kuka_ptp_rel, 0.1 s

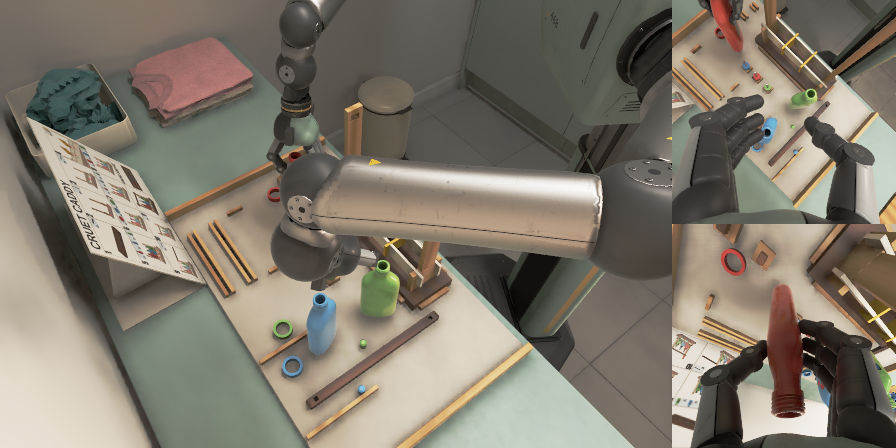R joints 90 15 -105 75 -61 7 -12, 615 0 173, 7 25 -97, -96 27 0, 32, tips 0 -24 144, 23 24 146, 0 26 147, -23 25 146. L joints 111 51 -119 80 -74 47 103, 544 298 310, -18 -51 -84, -95 30 3, 46, tips 0 33 144, 23 -31 146, 0 -31 146, -23 -32 146. Torso joints 838. Base. Camera 569 718 949, -3 -60 -80, -100 7 -1

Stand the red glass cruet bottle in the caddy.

R: PTP_REL {A1 0.88, A2 -1.98, A3 0.11, A4 -0.91, A5 -1.04, A6 0.89, A7 -0.57}
R: GRIP(17.7)
L: PTP_REL {A1 0.00, A2 0.00, A3 -0.04, A4 -0.06, A5 -0.01, A6 0.04, A7 -0.07}
L: GRIP(47.1)
